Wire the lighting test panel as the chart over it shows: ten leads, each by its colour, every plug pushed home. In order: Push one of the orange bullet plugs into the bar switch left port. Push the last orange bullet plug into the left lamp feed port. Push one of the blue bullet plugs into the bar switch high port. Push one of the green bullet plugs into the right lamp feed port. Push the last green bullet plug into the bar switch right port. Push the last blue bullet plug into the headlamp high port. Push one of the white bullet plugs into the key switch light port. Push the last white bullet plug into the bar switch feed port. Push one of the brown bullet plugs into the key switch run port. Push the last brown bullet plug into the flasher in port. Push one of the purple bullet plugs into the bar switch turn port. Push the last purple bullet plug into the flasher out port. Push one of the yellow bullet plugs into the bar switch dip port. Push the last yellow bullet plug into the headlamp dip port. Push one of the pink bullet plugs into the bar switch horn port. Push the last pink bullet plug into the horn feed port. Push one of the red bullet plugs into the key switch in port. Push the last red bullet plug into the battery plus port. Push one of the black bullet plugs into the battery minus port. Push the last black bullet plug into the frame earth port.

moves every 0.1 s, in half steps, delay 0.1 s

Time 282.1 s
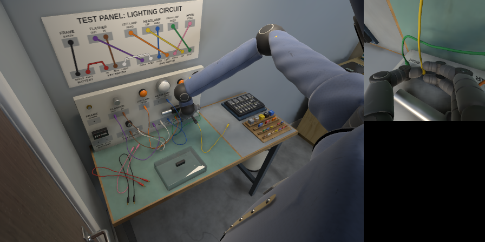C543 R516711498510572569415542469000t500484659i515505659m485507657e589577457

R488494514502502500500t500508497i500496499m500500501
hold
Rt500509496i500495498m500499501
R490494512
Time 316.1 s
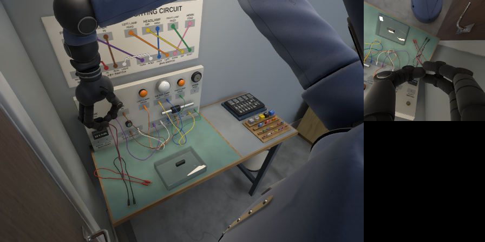C543 R436621379501600500435500424000t500491657i515505659m485505659e532510424

hold
hold
hold
hold
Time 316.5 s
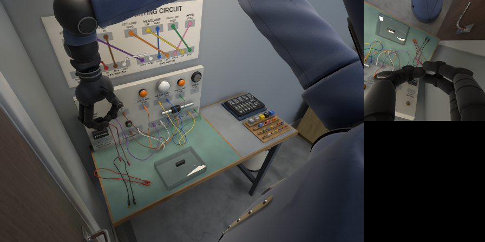C543 R436621379501600500435500424000t500491657i515505659m485505659e532510424

hold
hold
R514498506500498500500e516484500
R532498515500496500500e536466501
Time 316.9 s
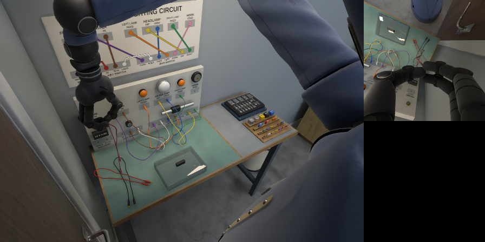C543 R436621379501600500435500424000t500491657i515505659m485505659e532510424

R559494528500494500500e558474516
R579494542500492500500e579490534
R591496552500492500500e593498542
R595496556500492500500e597500540
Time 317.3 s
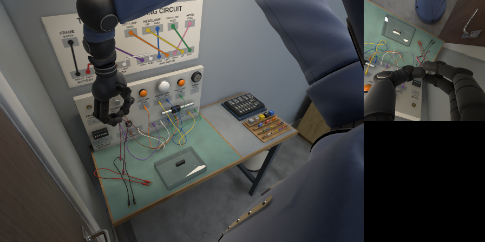C543 R451620387500600500439500421000t500491657i515505659m485505659e551504430

R595496556500490500500e601502537
R595498556502490498500e603504533
R598498560502490498500e607508529
R600500563500490498500e615512527
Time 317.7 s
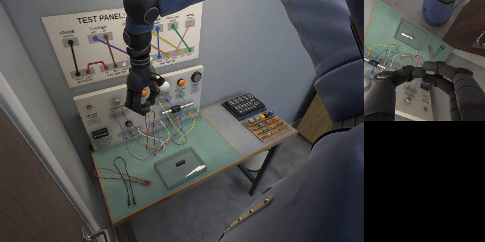C543 R470620399500600500444500417000t500491657i515505659m485505659e569504436

R602500567500490498500e617514523
R604500569502490498500t500504498e616516517
R602500567502490498500e616518511
R600502565502490498500e614522507
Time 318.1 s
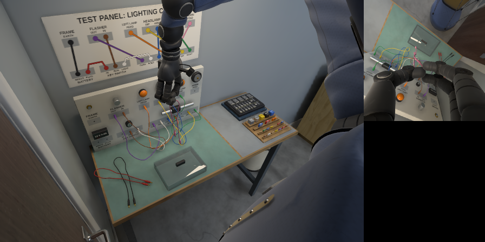C543 R493621415500600500451499413000t500491657i515505659m485505659e596506440

R600500565502490498500m500497498e614526503
R602498567502490498500i500496498e614528497
R602500567502490498500e612530493
R598500567502490498500e604528487
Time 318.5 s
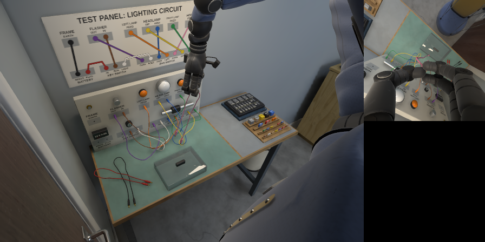C543 R517621430500600499458499409000t500491657i515505659m485505659e623512440

R590504568502490498500e585508478
R578506568502490498500e571502476
R562506568502490498500
R552510571502490498500
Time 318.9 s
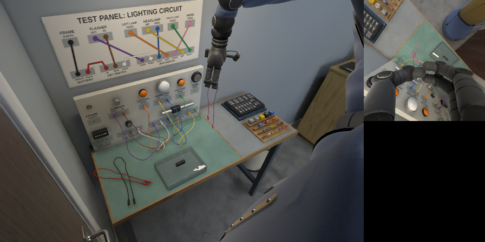C543 R537623446499600499465499406000t500491657i515505659m485505659e644515436

R548512573502492498500e534526497
R548514573502492498500e528522497
R548512571504490498500e526522497
R548512571504490498500e524522499
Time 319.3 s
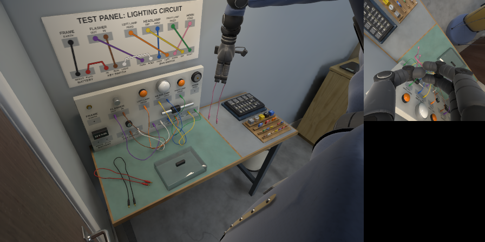C543 R549626462500600499472499404000t500491657i515505659m485505659e652520435

R546510569502492500500e520522499
R542514567502492500500e516522502
R536518559e508520504
R529522551502496498500
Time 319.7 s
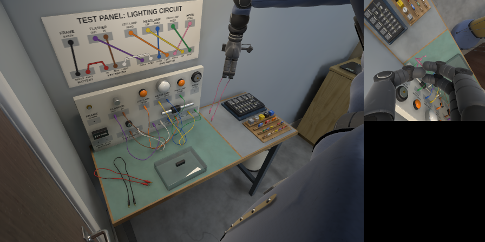C543 R560630478500600499480499402000t500491657i515505659m485505659e657525434

R523528541e502530510
R517532532
R513540520
R508548508
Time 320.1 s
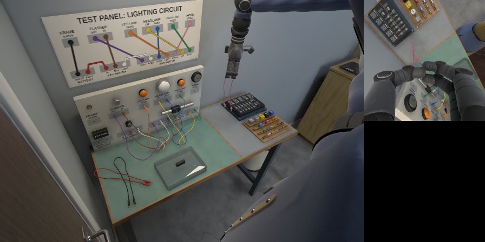C543 R566638489500600499482499402000t500491657i515505659m485505659e658531436

R504558492
R497566478e506530508
R495570470e502528508
R493570466e506544510
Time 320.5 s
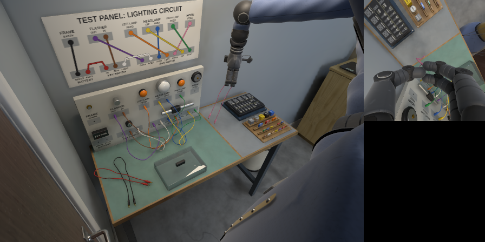C543 R566653487501600499481499402000t500491657i515505659m485505659e658537438

R493570458e508558512
R491568452
R491570446
R488572440
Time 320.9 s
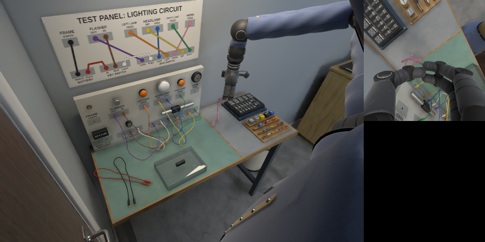C543 R565667480501600499481499402000t500491657i515505659m485505659e658545440

R486574438e492530510
R486574438e490524510
R488572436
R486570436
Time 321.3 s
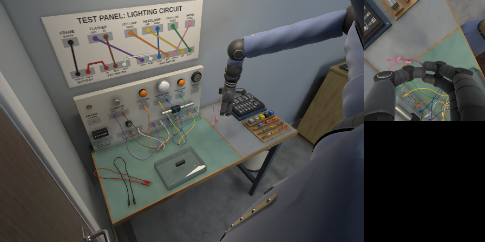C543 R562687465501600500482500402000t500491657i515505659m485505659e654552443

R486568434
R486566430e476530515
R484564428e474528515
R484562426e470532515
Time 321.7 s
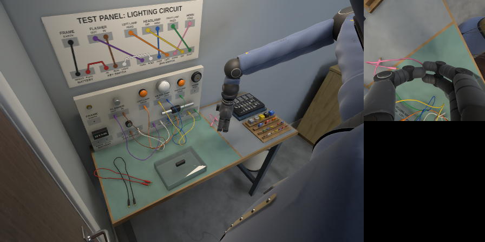C543 R559701452501600499482500402000t500491657i515505659m485505659e650557446

R484562424e470540515
R484562426e468542515
R486558436e478554511
R491552448e498570504
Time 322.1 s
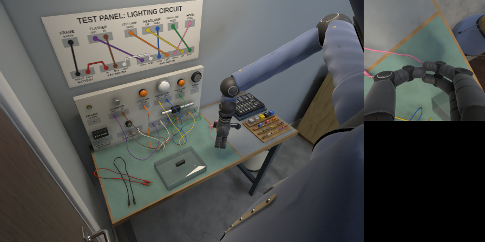C543 R555717435501600500482500402000t500491657i515505659m485505659e639568451

R493538464e508562498
R498522482e514542496
R500508492t500499499i500501499m500502499
Rt500488501i500513501m500514501
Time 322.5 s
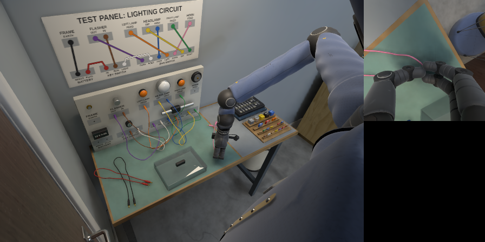C543 R554725429501600499482500402000t500491657i515505659m485505659e640576451

Rt500479502i500523501m500523501
Rt500479503i500522501m500522501
R500498498
R500498498502502500500
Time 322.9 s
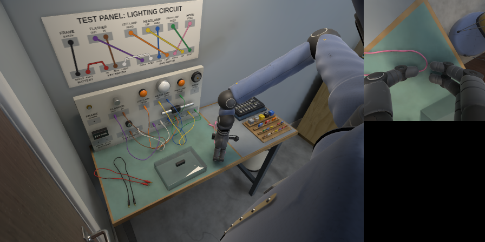C543 R554725428500600499482499402028t500473659i515524660m485524660e640577451

Rt500498500
R500496498500500500500t500500499i500501500
hold
hold
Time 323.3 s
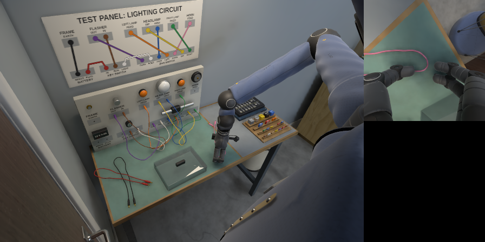C543 R554725428500600500481500402040t500468659i515530660m485530660e640577451

R498496496
R498492496e514512496
R500484498e524512493
R502476498e524508491
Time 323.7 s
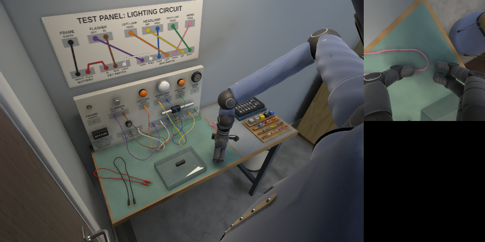C543 R554724428500600500481500402040t500468659i515530660m485530660e642578450

R500466496
R498456496
R498466498
hold
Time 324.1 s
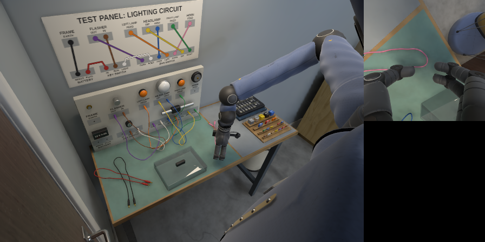C543 R554718428500600500481500402040t500468659i515530660m485530660e645577449

hold
hold
hold
hold
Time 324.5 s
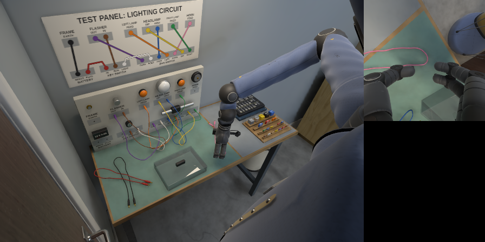C543 R554717429500600500481500402040t500468659i515530660m485530660e645576449

R500498498
hold
hold
R500492518500512500500t500503500i500497500m500498500
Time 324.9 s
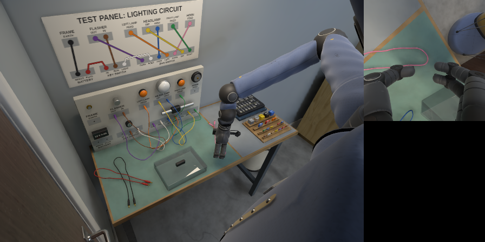C543 R554717429500600500481500402040t500468659i515530660m485530660e645576449

R501486542500530500500t500512500i500489500m500489500
R506482572500554500500t500512500i500488500m500488500
R509482598500574500500t500500499i500500499m500500499e526492491
R511486616500586500500t500500498i500499499m500500499e520492493
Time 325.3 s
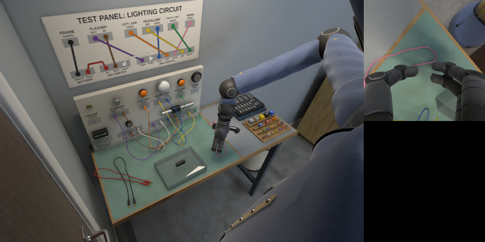C543 R555715438500600499458500409022t500477659i515522660m485522660e648576448

R511490624502594500500t500500499i500497500m500496500e512500496
R511494626502596500500t500503501m500496501e500506500
R511498626502594500500t500504501m500496501e490510504
R507506622502586500500t500501500i500499500m500500499e474514511
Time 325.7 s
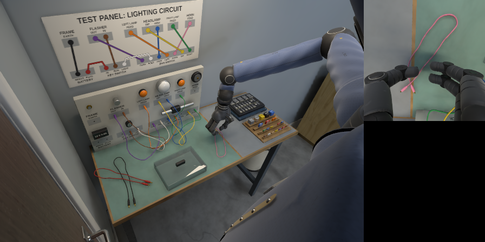C543 R557713466500600499409500458020t500477658i515519660m485520660e650575447

R499512614502576500500t500503498i500498499m500498499
R496522590502556500500t500499500i500499500m500499500
R496530562502536500500t500501499i500498499m500498500
R497526532504518500500t500501501i500500501m500499501
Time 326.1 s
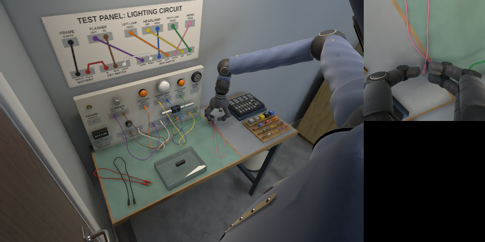C543 R558718493500600498401500517016t500480658i515517660m485518660e642580450

R498518508t500502500i500499500m500499500
R498508496502500500500t500501501i500501501m500500501
hold
Ri500501500
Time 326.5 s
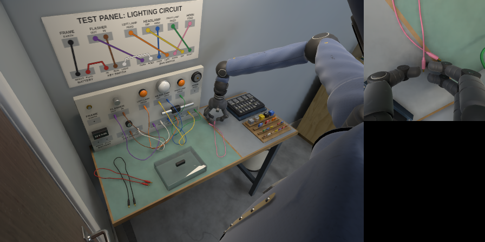C543 R558722496500600499403500522014t500481658i515517660m485518660e641581450

hold
R500500498
R504508502500494500500
R508518506500490500500m500500499
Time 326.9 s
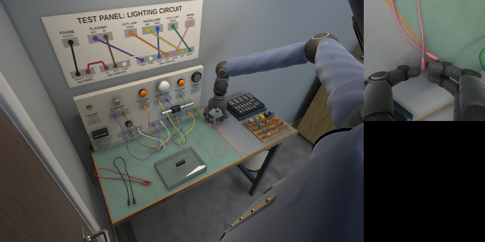C543 R557722496500600500402500522014t500481659i515518660m485518661e641581450

R506520504
R502516498
R498508486
R495500478
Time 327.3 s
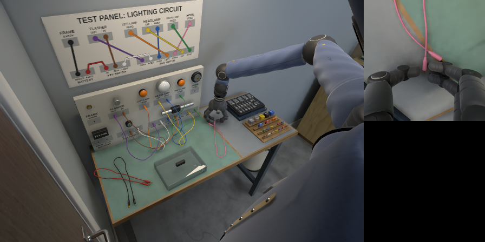C543 R559727497500600499402500518014t500481659i515518660m485517660e640583451

R495496476e500500500
R497496474e500498500
R497496474
R495496476
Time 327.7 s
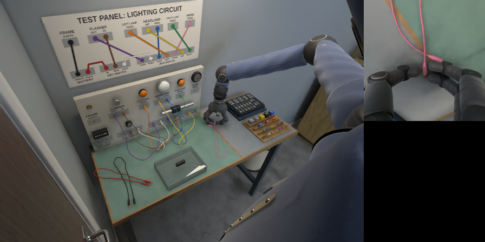C543 R558727492500600500402500518014t500481659i515518660m485518660e641583450

R496496484
hold
hold
hold
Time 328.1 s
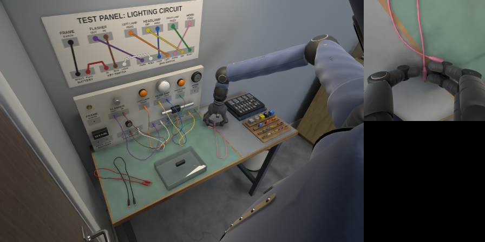C543 R557727489500600500402500518014t500481659i515518660m485518660e641583450

R500496496
R500496494
R498498486
R496500482
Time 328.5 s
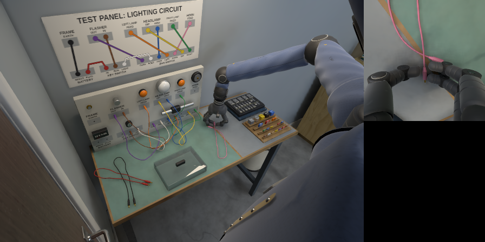C543 R557727489500600499402500518014t500481659i515518660m485518660e641583450

R496502488
R498502494
R500504496
R500506498t500504500i500495500m500496500
